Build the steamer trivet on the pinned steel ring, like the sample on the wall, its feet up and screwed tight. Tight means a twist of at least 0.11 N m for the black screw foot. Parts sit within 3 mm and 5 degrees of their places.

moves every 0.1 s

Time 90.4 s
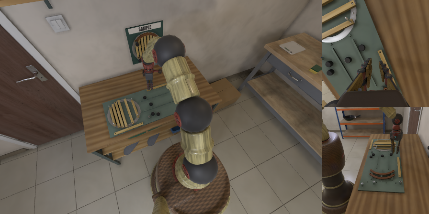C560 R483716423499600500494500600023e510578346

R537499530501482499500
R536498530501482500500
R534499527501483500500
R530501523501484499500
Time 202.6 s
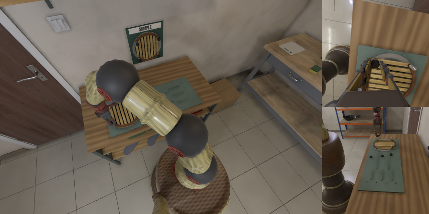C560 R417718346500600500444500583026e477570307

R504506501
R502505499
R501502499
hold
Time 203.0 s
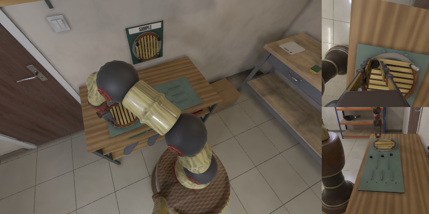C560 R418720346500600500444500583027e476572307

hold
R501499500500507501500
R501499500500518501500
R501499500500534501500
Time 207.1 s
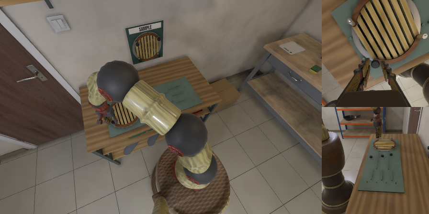C560 R418720346500600500600500502037e476572307

R501498500501444500500
R501498500501443500500
R502498500500443500500
R501498499500443500500
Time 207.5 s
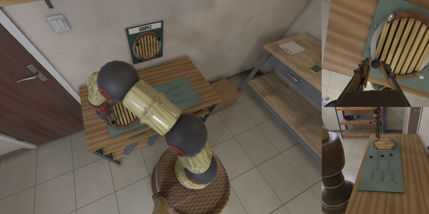C560 R418720346500600500566500575037e476572308

R501499500501444500500
R501498499501444500500
R502498499500443500500
R501498500500443500500
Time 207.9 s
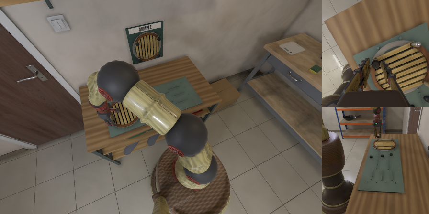C560 R418720346500600499488500599037e476572308

R501499500501443500500
R501498500501443500500
R501498499501443500500
R501498499501444500500
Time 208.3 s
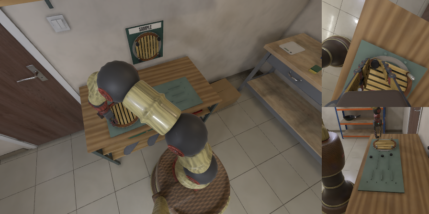C560 R418720346500600500418500558037e476572308

R502498499501444500500
R502498500501443500500
R501498500500443500500
R501498499500444500500
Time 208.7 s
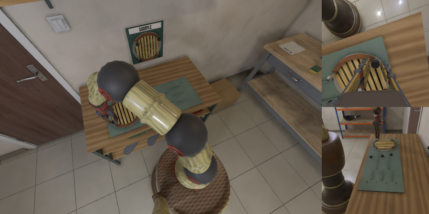C560 R418720346500600500402500478037e476572308

R501498499501446500500
R502498499501458500500
R502498500500474500500
R501498500500488500500
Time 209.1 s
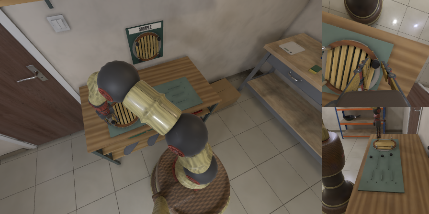C560 R418720346500600500427500432037e476572308

hold
hold
R501498499500500500484
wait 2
R502498500
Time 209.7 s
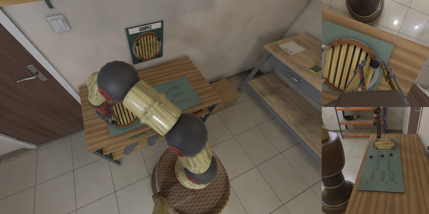C560 R418720346500600500428500431037e476572307

hold
hold
hold
hold
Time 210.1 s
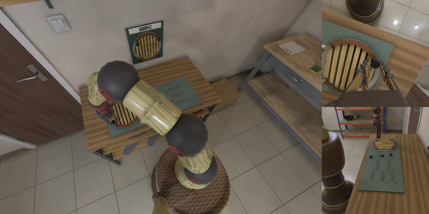C560 R418720346500600500428500431027e476572307

hold
hold
R501498499500502500500
R501499499500508500500
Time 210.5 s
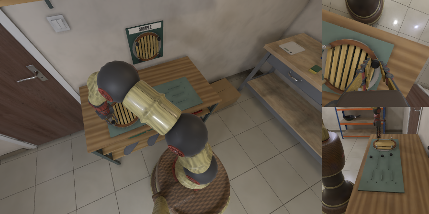C560 R418720346500600500426500433027e476572307

R501500499500517500500
R501500500500533501500
R501500500500548501500
R501500500499556501500
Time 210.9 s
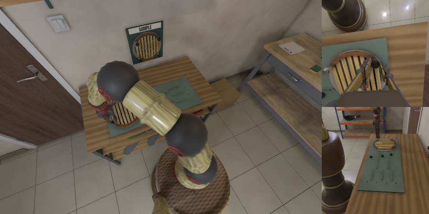C560 R418720347500600500402500481027e476572308

R501500499499557501500
R501500499499557501500
R501500499500557501500
R501500499500558501500
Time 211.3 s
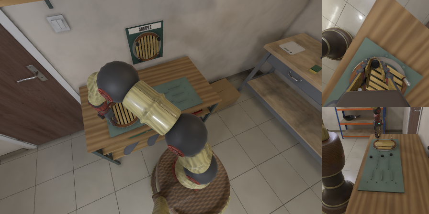C560 R418720346500600500420500560027e476572307

R501499499499558501500
R501499499499557501500
R501499499500557501500
R501499499500557501500
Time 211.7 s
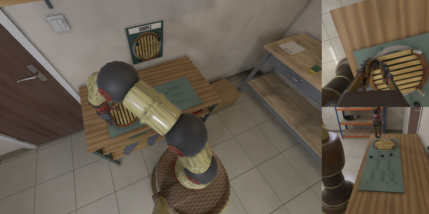C560 R418720346500600500491500600027e476572307

R501499499499557501500
R501499499499557501500
R501499499500557501500
R501499499499557501500
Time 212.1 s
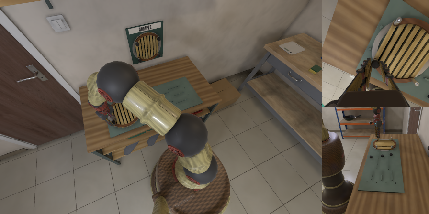C560 R418720346500600501568499573027e476572307

R501499499499556501500
R501499499499556501500
R501499499499557501500
R501499499499557501500
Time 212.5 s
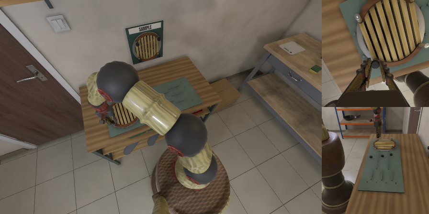C560 R418721346501600500600499499027e476572307

R501499499500557501500
R501499500500557502500
R501499500500557502500
R501499500500557501500
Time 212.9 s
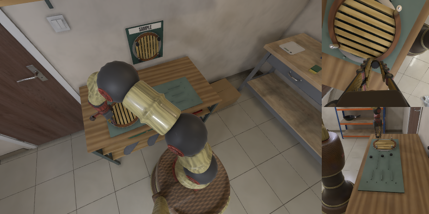C560 R418721346501600500566499425027e476572308

R501499500500557501500
R501499500500557501500
R501499500500553501500
R501499500500533501500
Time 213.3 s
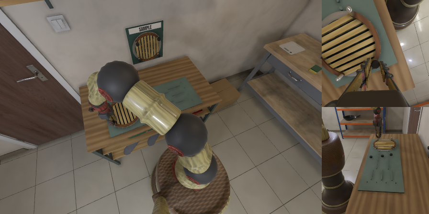C560 R418721346500600500494500400027e476572308

R501499500500512500500
hold
hold
R501499500501500501510
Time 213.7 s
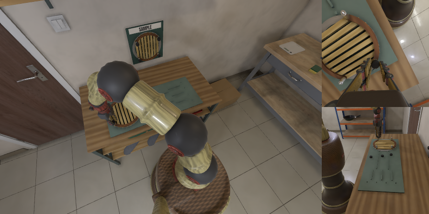C560 R418721346500600500489500401026e476572308

R501499500501500501509
hold
hold
hold
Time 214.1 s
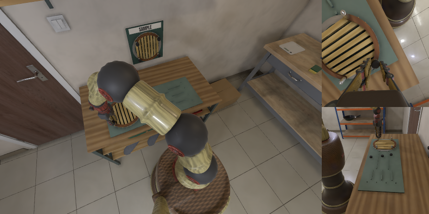C560 R418721346500600500489500401031e476572308

hold
hold
hold
R502498499500496500500
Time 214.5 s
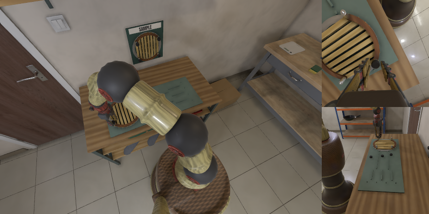C560 R418721346500600500490500401036e476572307

R501498499500477500500
R501498500500456499500
R501498500500445499500
R501498499500443500500
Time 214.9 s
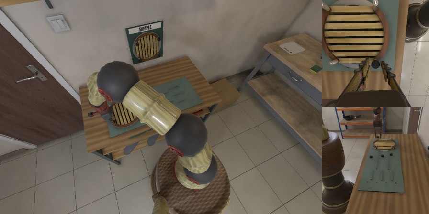C560 R418721346500600500551500414036e476572308

R502498499501443500500
R502498500501443500500
R501498500500443500500
R501498500500444500500
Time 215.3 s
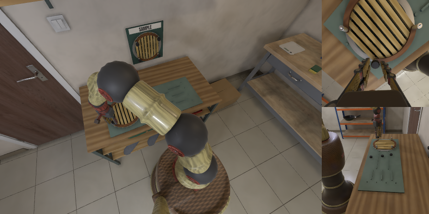C560 R418721346500600500598500481036e476572308

R501498499500444500500
R501498499501443500500
R501498500501443500500
R502498500501443500500
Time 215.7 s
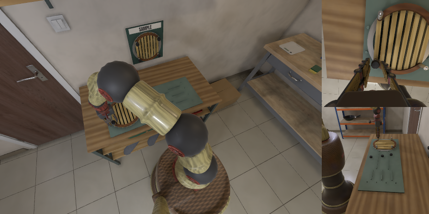C560 R418721346500600500580500560036e476572307

R501498500500443500500
R501498499500443499500
R501499499501444499500
R501499499501444500500
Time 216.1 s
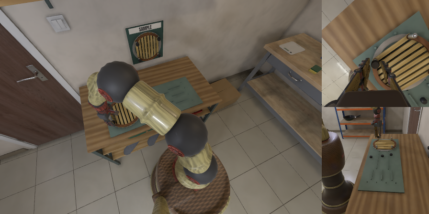C560 R418721346500600500510500600036e476572307

R502498499500443500500
R502498500500443500500
R501498500501443500500
R501498500501443500500
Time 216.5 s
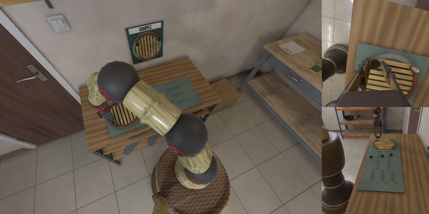C560 R418721346500600500432500573036e476572307

R501498499501444500500
R501498499500444500500
R501498499500443500500
R501498500501443500500
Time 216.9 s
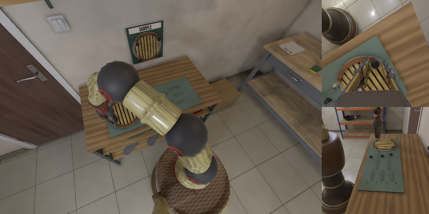C560 R418721346500600500400500499036e476572307

R502498500501443500500
R501498499500446500500
R501498499500459500500
R501498500500474500500
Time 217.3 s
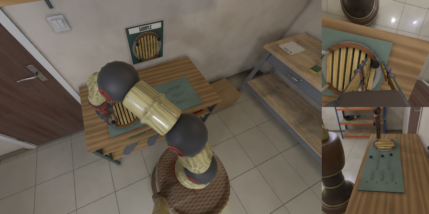C560 R418721346500600500423500436036e476572307

R502498499500488500500
R502498499500496500500
R501498499
R501498500500500500485
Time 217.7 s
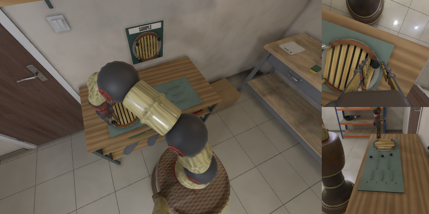C560 R418721346500600500428500431036e476572307

R501498500
hold
hold
hold
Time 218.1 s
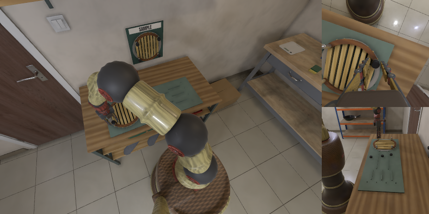C560 R418721346500600500428500431032e476572307

hold
hold
hold
R501498499500502501500
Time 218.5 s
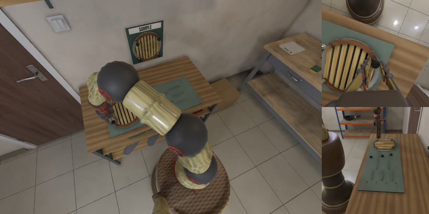C560 R418721346500600500428500431027e476572307

R501499499500508501500
R501500499500517500500
R501500499500534500500
R501500499500549501500
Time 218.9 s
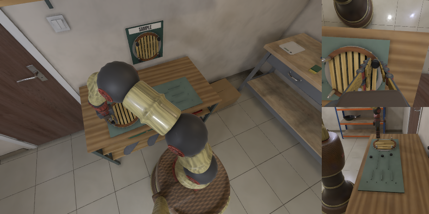C560 R418721346500600500408500462027e476572307

R501500499500555501500
R501500499499557501500
R502500499499557501500
R502500499499557501500
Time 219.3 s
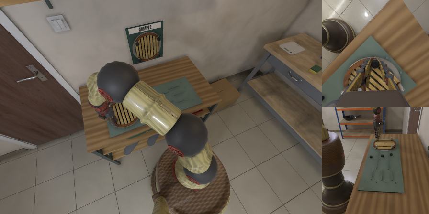C560 R418721346500600500409500542027e476572307

R501500499499557501500
R501499499499557501500
R501499499500557501500
R501499499500557501500
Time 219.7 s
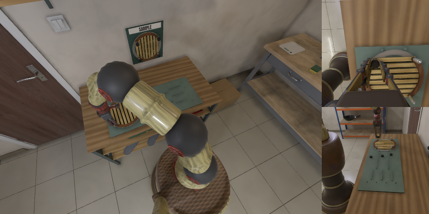C560 R418721346500600500470500595027e476572307

R501499499499557501500
R501499499499557501500
R501499499499557501500
R501499499499557501500
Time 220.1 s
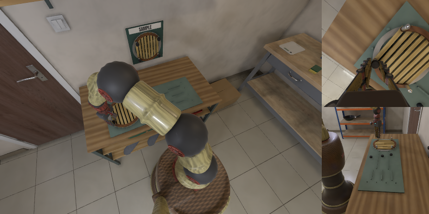C560 R418721346500600501551499586027e476572307

R501499499499557501500
R501499499499557501500
R501499499499557501500
R501499499499557502500
